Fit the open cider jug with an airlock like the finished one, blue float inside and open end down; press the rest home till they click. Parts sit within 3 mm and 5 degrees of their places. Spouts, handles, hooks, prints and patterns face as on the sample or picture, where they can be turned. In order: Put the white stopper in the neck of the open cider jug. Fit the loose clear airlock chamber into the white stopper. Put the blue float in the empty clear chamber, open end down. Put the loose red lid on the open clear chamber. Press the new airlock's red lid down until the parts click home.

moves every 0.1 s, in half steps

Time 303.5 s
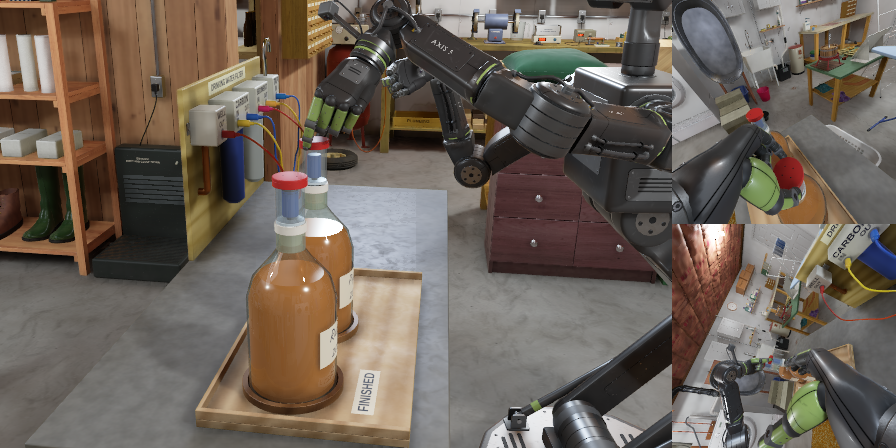C520 R543542613514484402407532482096t515488623i521606624m504606625r487607622l472604602e590614675 L493560518463592515536499593029t515485624i515429625m506455563r490457556l478459550e578549493

hold
L503502499
hold
hold
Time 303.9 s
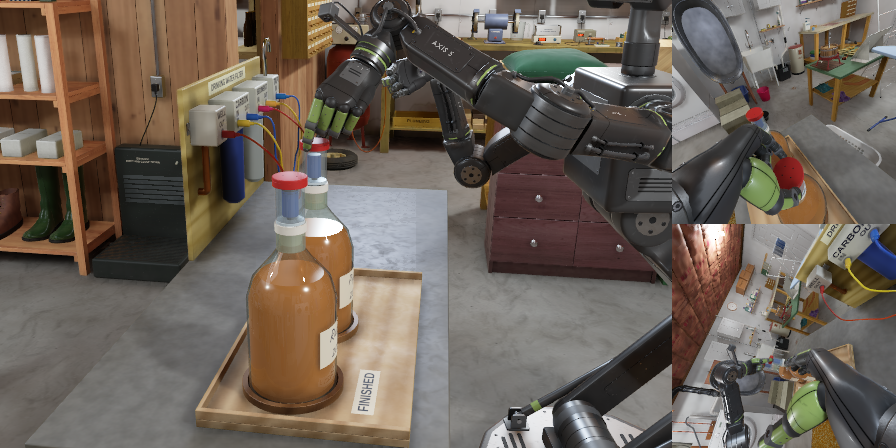C520 R543542613514484402407532482096t515488623i521606624m504606625r487607622l472604602e590614675 L493560517463592515536499593029t515485624i515429625m506455563r490457556l478459550e578549493

L504504502t500490499i502510499
Lt500496500i501503500
Lt500501500i500499500
L503496499t500503500i499497500
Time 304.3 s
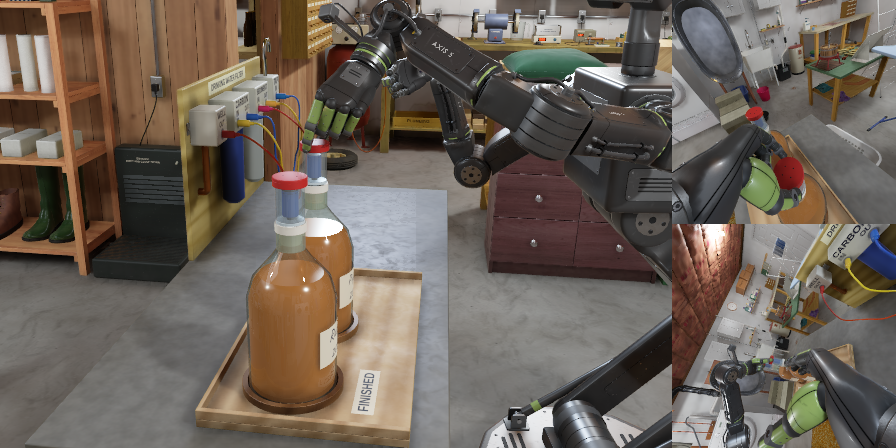C520 R543542613514484402407532482096t515488623i521606624m504606625r487607622l472604602e590614675 L493561517463592515536499593031t515486625i515427626m506455563r490457556l478459550e578549493

L502484501t500505500i499495500
L504474502t500496500i500502500m500502512r500503510l501502509
L506480505t500490499i501509499m500502510r500503509l501502508
L507490503t501484498i502515497m500501505r500501504l501501504
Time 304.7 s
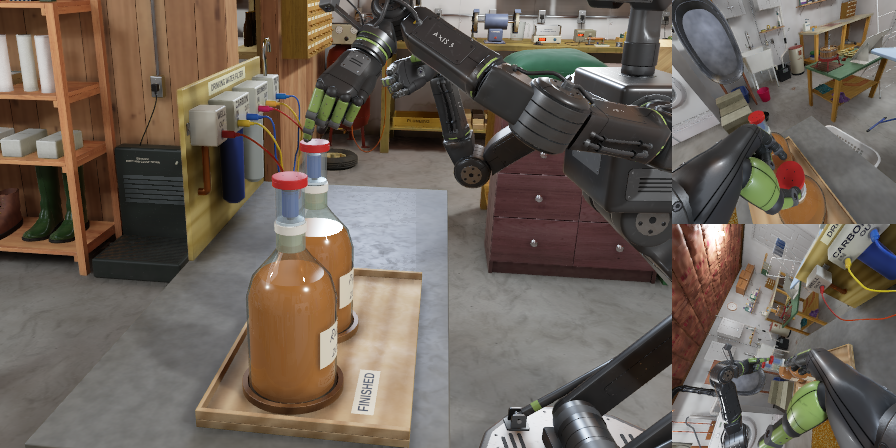C520 R543541613514484402407532482096t515488623i521606624m504606625r487607622l472604602e590614675 L494556518463592515536499593024t515482624i515430625m506457572r490460564l479461558e578547494

L505498503t500491500i501509500m500500503r500500503l500500503
Lt500491501i500502501
L504504502t499493501i499500501
L502506501t499500500
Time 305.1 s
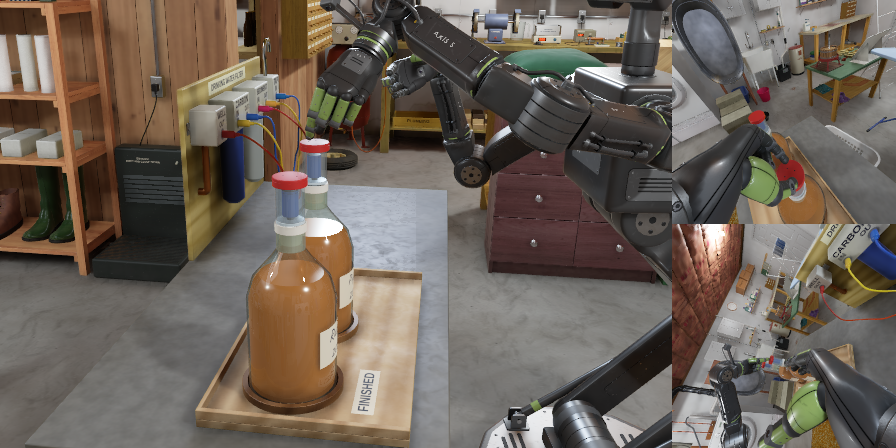C520 R543542613514484402407532482096t515488623i521606624m504606625r487607622l472604602e590614675 L494556518463592515536499593010t515471625i515436625m506457574r490460566l479461560e578547494

Lt500496498i501508498m500499500r500500499l500500499
L503502499t500497500i500503500m500499501r500501500l501500500
Lt500494499i500502499m500499500r500500499
Lt501492499i501504499m500500497r500500498l500500498
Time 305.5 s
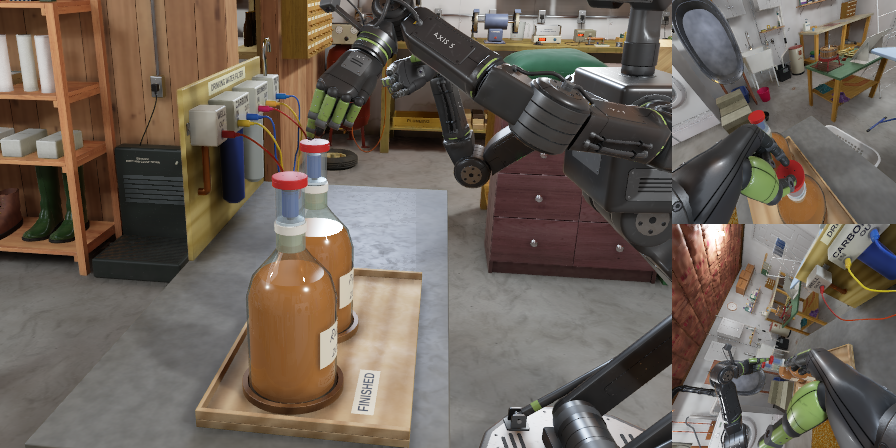C520 R543542613514484402407532482096t515488623i521606624m504606625r487607622l472604602e590614675 L494557518463592515536499593005t515468624i516440625m506456574r490460566l479461559e578547494

Lt500501500i500498500m500501500r500500501l500501500
L504508502t500499500i500502500r500500501l500501500
L504514502t500495499i500505499m500500498r500499498l500500499
L503520499t501490497i501510497m500500497r500500497l501500497e504494497
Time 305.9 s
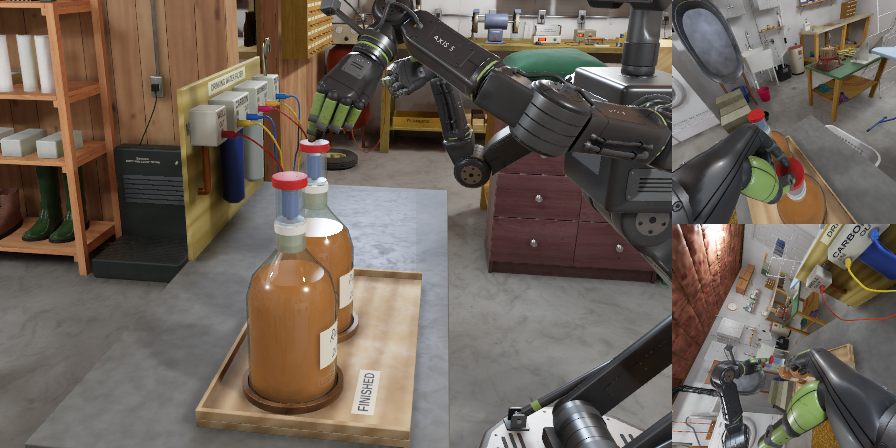C520 R543541613514484402407532482096t515488623i521606624m504606625r487607622l472604602e590614675 L494558518463592515536499593000t516463623i516444624m506457572r490459564l479461558e578548493

L503522499t499503501i499495501m500499501r500500501l500500501e501496498
L503530499i499493502m500500502r500500502l500500502
L499538497t497509503r500500502l500500502
L497544496t496509503i499493503m500500501r500500501
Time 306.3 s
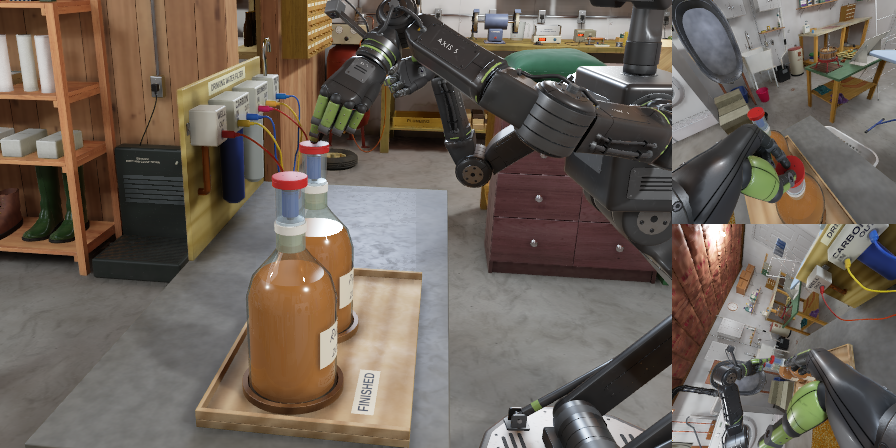C520 R543541613514483402407531482096t515488623i521606624m504606625r487607622l472604602e590614675 L495559519461591515536500593000t518463623i517444623m506456573r490460565l479461559e579549492

L495548496t495509503i498492503
L494548495t494510502i498491503
Lt493511502i497489503
Li497487503
Lt492512502i497486503
L492550494t491513503i497484504
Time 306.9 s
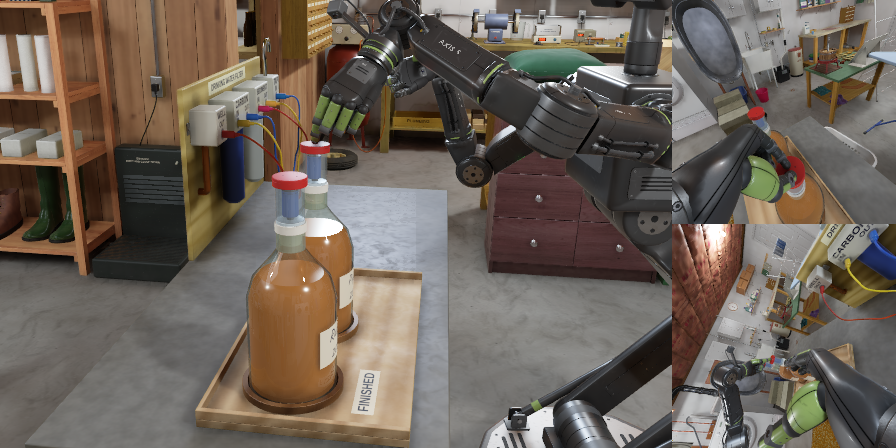C520 R544541613514483402407531482096t515488623i521606624m504606625r487607622l472604602e590614675 L495559519460590516536500593000t518464623i516445623m506456574r490460566l479461559e579549492

L492554494i497483504
L494558495t490514503i497482504
Lt489516502i496482503
L491558496t488518502i496481503
Lt488519502i496480503
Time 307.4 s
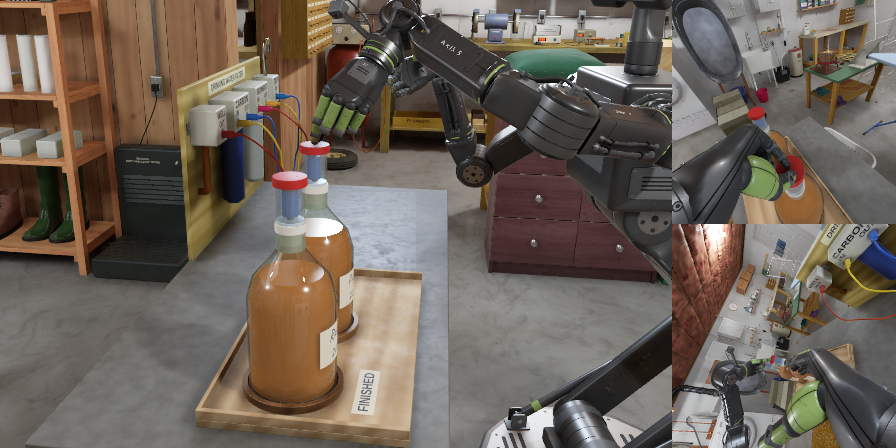C520 R544541613514483402407531482096t515488623i521606624m504606625r487607622l472604602e590614675 L495559519459590516536500593000t518462623i516444624m506456574r490460566l479461559e579550491

Lt487520502i496479503
L491556496t487521502i496478503
L491542496t486522502i496477503
L494524495t485523502i495476504
L495504497t485523502
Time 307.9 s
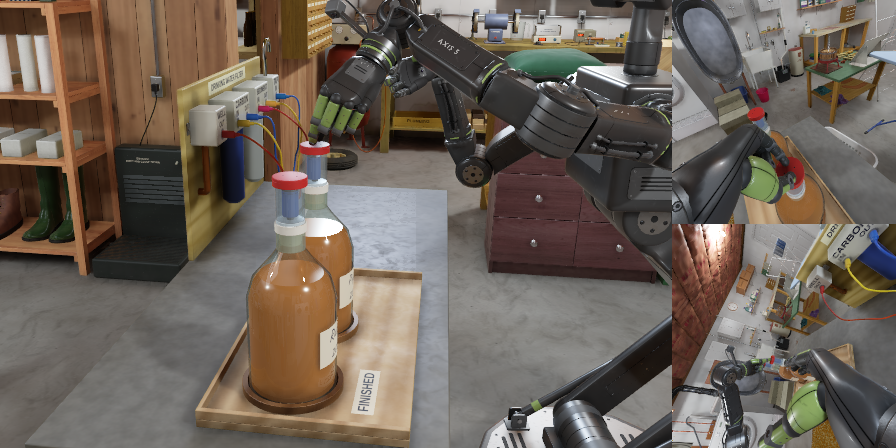C520 R543541613514484402407531482096t515488623i521606624m504606625r487607622l472604602e590614675 L494559518461591515536500593006t515467624i515436625m507456574r490460566l479461559e578549492

L499490497t488529500i497474501
L507482499499498497500t492537495i501483497
L520472494499494502500t506516498i502492497
L543474479499492502500t510501500i502500499
